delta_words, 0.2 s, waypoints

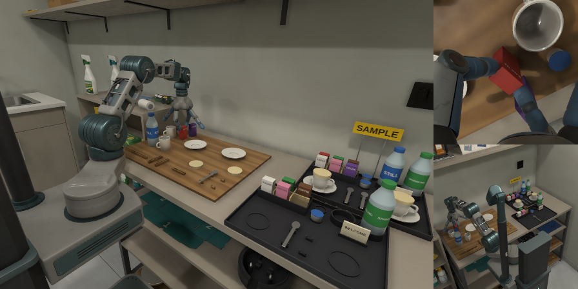R -170 371 1128, 0 100 0, 48 0 88, 34, tips 0 -25 157, 123 0 139, 0 28 157, -123 0 139. Base. Camera 1319, 1 39 92, 100 -3 0

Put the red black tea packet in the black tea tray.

R right 0 tipaway 0 close 14t500505499i493500506m500492498r507500506 B500500500
